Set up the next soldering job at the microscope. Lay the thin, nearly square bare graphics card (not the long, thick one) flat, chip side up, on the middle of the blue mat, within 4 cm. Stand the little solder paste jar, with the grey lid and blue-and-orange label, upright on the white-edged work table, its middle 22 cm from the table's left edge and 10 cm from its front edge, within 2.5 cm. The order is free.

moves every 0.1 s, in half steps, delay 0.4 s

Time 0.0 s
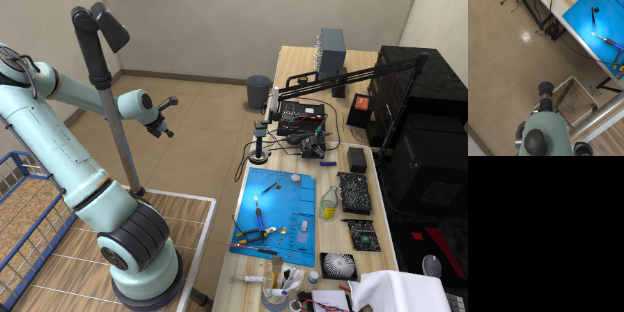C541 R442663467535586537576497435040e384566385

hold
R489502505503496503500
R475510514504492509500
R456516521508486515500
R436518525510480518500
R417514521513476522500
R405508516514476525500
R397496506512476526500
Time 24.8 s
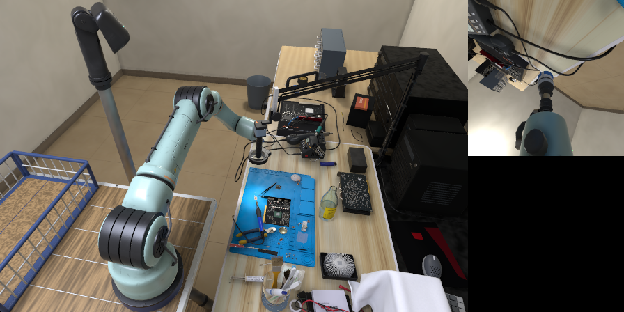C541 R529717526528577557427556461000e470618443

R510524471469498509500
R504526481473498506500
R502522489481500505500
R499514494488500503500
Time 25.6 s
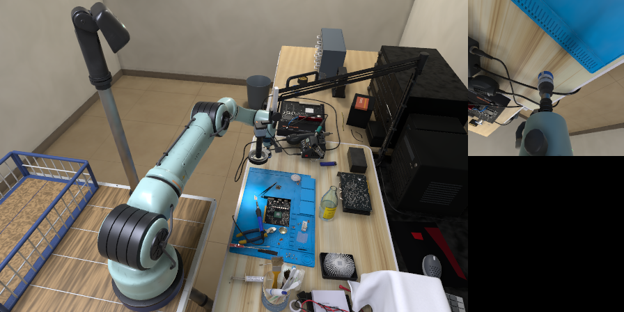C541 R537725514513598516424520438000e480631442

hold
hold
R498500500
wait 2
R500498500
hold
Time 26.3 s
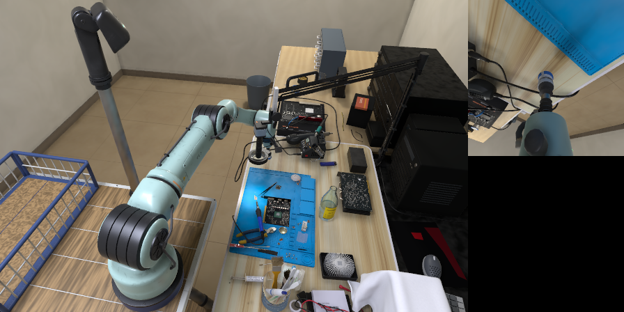C541 R537726514512598513424518438000e481633442

hold
R500512500
R500524500
R500528500
R500522500
R500516500
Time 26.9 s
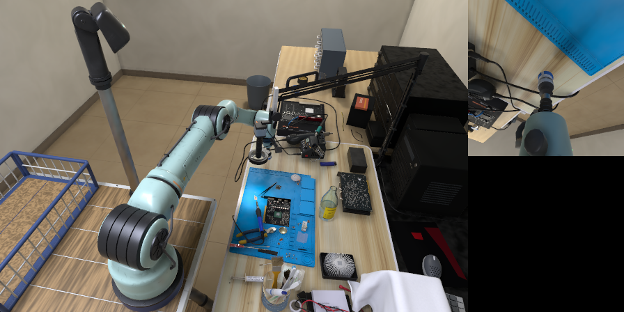C541 R537726514512598513424518438000e481633442

R500510500
R500504500
R498500499500500500530
hold
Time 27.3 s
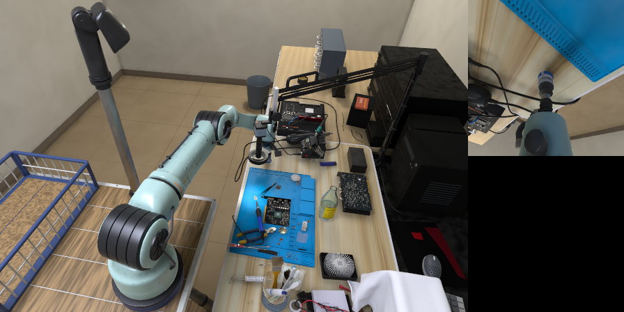C541 R537732514512598513424518438000e481639442

hold
R500498500
hold
hold
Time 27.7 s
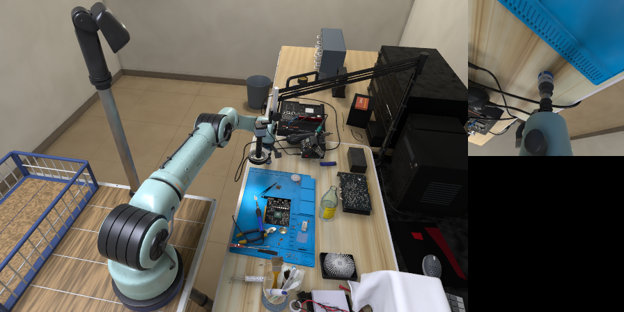C541 R537734514512598513424518438000e482640442

hold
hold
hold
hold
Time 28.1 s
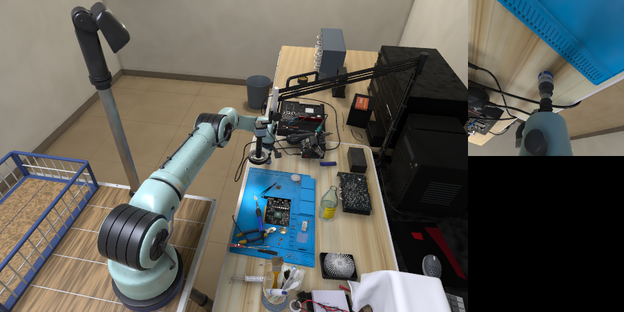C541 R537734514512598513424518438040e482640442

hold
hold
R497496497
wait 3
R500480500503500497500
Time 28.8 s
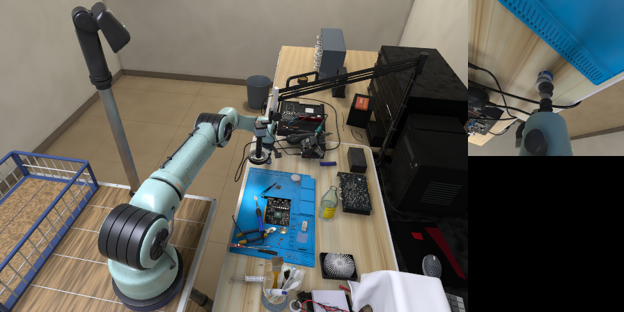C541 R537734514512598513424517438040e482640442

R501462504509500494500
R501452514518498490500
R505450521526498488500e478446503
R506442525529500485500e476446502
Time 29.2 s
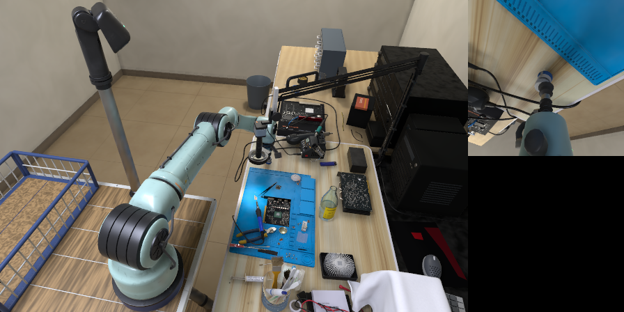C541 R537733514512598513424518438040e482640442

R504438526528500481500
R503436522526500481500
R498438517521500485500
R496448507514500489500
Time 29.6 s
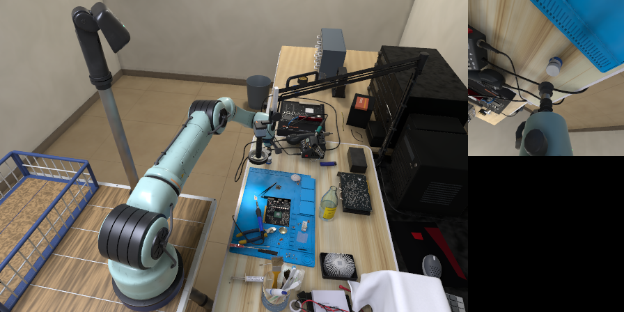C541 R539723518520594529426533441040e478629442

R494462501508502492500
R498480499505502495500
hold
R498496499
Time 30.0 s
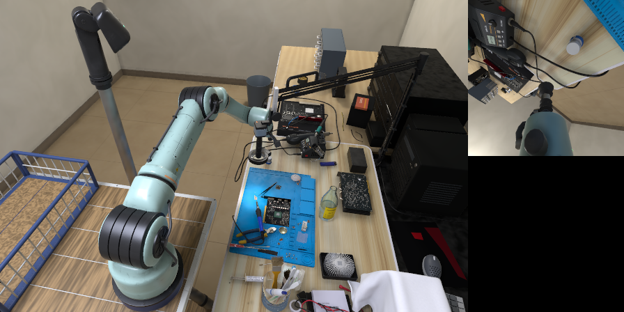C541 R539710522531584544432552449040e473617442

hold
hold
hold
hold
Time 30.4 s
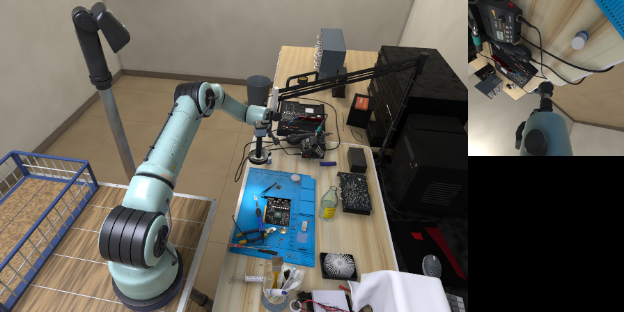C541 R539707522533582547433555451040e470614442

hold
hold
hold
hold
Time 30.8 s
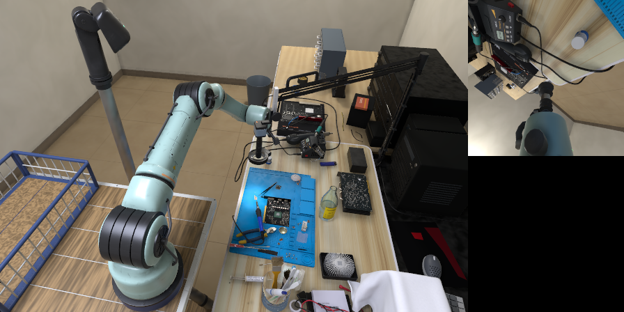C541 R539707522533582547433555451040e470613442

hold
hold
hold
hold
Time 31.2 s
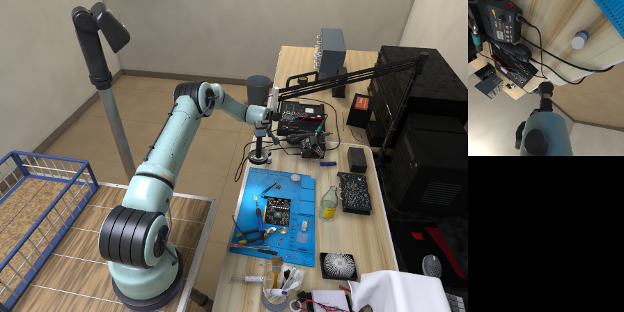C541 R539707522533582547433555451040e470613442

done
